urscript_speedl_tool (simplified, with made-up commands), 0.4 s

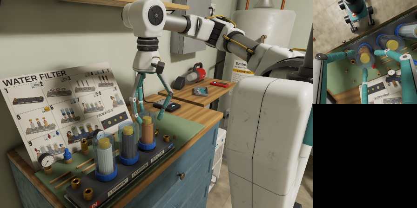R -22 272 567, 0 100 0, -100 0 8, 59, tips 0 -36 199, 31 18 199, -31 18 200. Base. Camera 433, 1 38 93, 100 -2 0

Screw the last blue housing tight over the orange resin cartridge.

speedl(in_tool([-0.001, 0.002, 0.000, 0.00, 0.00, 0.22]), a=5)
rq_move(201)
set_thumb([0.000, 0.014, 0.000])
set_index([-0.011, -0.005, 0.000])
set_middle([0.016, -0.011, 0.001])
set_base([0.000, 0.000, 0.000])
